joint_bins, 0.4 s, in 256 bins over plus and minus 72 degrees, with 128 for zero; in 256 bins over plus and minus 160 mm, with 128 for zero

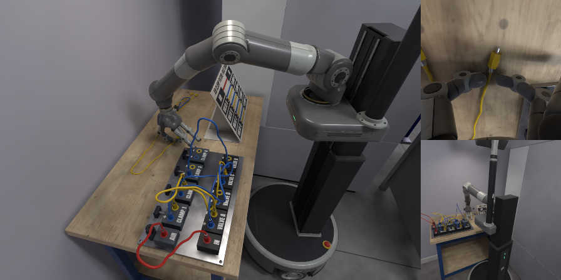R joints -18 67 -36 80 -119 -62 2, 677 -44 11, -7 2 -100, -95 29 8, 14, tips 0 -20 158, 30 124 157, 0 18 160, -30 125 157. Torso joints 867. Base. Camera 430 793 747, 6 -76 -65, -100 -6 -2

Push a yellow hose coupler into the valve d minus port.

128 129 128 128 128 129 127 24 128 128 128 128 128 128 128 128 128 128 128 128 128 128 128 128
